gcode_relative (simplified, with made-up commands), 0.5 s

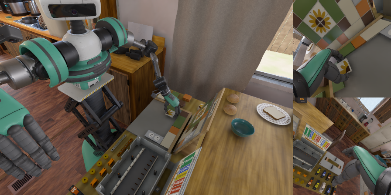R 408 -435 1291, 0 -1 -100, 100 0 0, 96, tips 15 -12 123, 21 106 124, 4 106 125, -13 107 122, -28 104 102. L 467 201 842, 0 1 -100, -100 1 0, 47, tips 15 -16 124, 24 -78 125, 6 -78 125, -10 -43 56, -22 -42 51. Base. Camera 680 -458 1556, -39 64 -66, 85 53 2

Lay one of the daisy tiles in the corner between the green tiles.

T2 G91 G1 X-0.3 Y-0.8 Z-11.7 A-1.1 B0.3 C1.0 S32.4
T2 M100 (thumb) -0.2 3.0 0.7
T2 M100 (index) 1.4 -2.4 0.8
T2 M100 (middle) 0.2 -1.4 0.2
